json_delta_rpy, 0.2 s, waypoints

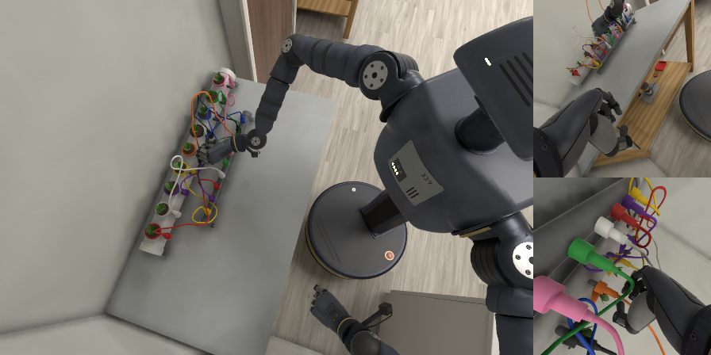R 578 -444 138, 63 -75 -18, 77 64 0, 7, tips 18 31 107, 18 62 108, 7 44 74, -10 41 65, -22 39 60. L 379 200 138, 0 0 -100, -34 94 0, 11, tips 17 -28 107, 18 -65 108, 6 -43 74, -10 -40 66, -21 -39 60. Base. Camera 474 94 1106, -8 -32 -94, -92 38 -5

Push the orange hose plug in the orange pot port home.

{"right": {"position": {"x": -18.1, "y": 19.9, "z": 17.5}, "rotation": {"roll": 3.8, "pitch": 3.0, "yaw": -2.7}, "grip": 0.08, "thumb": {"thumb_x": 0.0, "thumb_y": -1.4, "thumb_z": -0.5}, "index": {"index_x": 0.0, "index_y": 1.3, "index_z": 0.0}, "middle": {"middle_x": 0.0, "middle_y": 0.1, "middle_z": 0.3}, "ring": {"ring_x": 0.0, "ring_y": -0.5, "ring_z": 0.4}, "little": {"little_x": 0.7, "little_y": -0.2, "little_z": 0.0}}, "left": {"position": {"x": -0.3, "y": 0.0, "z": -0.2}, "thumb": {"thumb_x": 0.0, "thumb_y": 0.2, "thumb_z": 0.0}, "middle": {"middle_x": -0.4, "middle_y": -0.3, "middle_z": -0.6}, "ring": {"ring_x": -0.1, "ring_y": -0.2, "ring_z": -0.4}, "little": {"little_x": 0.7, "little_y": -0.1, "little_z": -0.5}}}
